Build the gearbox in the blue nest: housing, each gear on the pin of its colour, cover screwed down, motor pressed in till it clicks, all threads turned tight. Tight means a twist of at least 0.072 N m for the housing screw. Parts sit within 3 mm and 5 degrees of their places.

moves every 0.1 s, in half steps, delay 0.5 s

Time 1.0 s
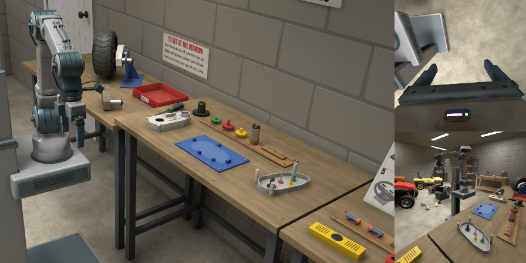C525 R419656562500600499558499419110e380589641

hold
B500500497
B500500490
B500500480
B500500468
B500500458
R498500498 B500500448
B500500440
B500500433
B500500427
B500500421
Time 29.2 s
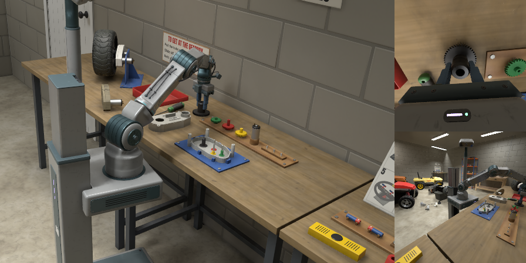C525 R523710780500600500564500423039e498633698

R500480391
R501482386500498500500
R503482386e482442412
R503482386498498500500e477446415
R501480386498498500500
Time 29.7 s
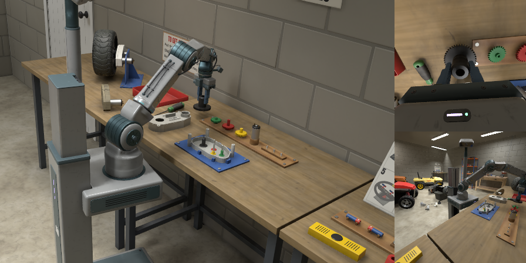C525 R523699768500600500564500423039e497621688

R501482386
R503484386500498500500
R503486386
R503488386498498500500
R503492386498498500500
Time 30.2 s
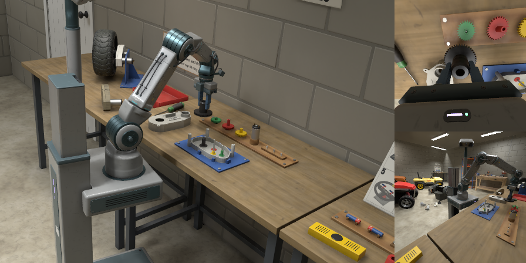C525 R524695739500600500566500425039e492605666

R503496386
R502500390500498500500
R501504401
R500504426
R501504452
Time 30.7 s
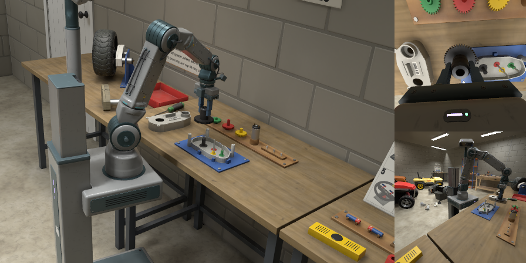C525 R525691711500600500567500426039e479594649

R501502477
hold
R502498500500498500500
hold
hold
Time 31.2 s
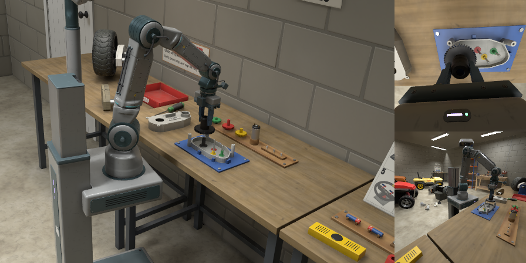C525 R525692687500600500568500426039e465589641

hold
R500512500
R500526500
R500536500500498500500
R500536500
R500536500500498500500
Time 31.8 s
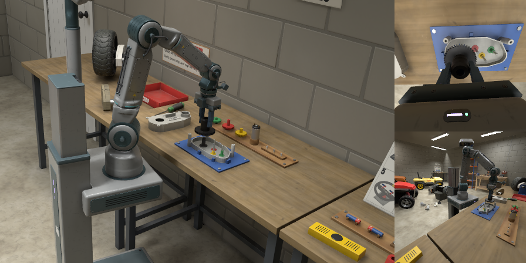C525 R525692685500600500568500427039e464589640

R500536500
R500534500
R500532500
R500526500
R500520500
